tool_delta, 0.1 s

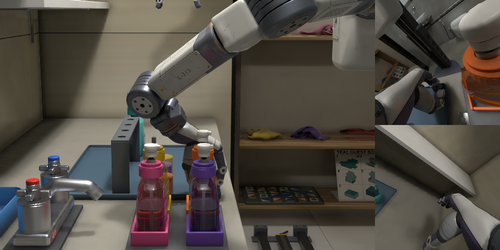R -28 -16 1771, 0 100 0, -99 0 17, 96, tips 15 -12 123, 21 106 124, 4 106 125, -13 107 122, -28 104 102. L 34 350 1147, 3 100 1, -92 4 -39, 22, tips 15 -29 124, 24 -67 125, 6 -65 125, -10 -40 66, -21 -39 60. Base. Camera 377, 0 19 98, 100 0 0

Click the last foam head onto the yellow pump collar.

R500500500t500500500 L500500502500500500494t500498500i500504500m500504500r500501500l500500500 B500500500
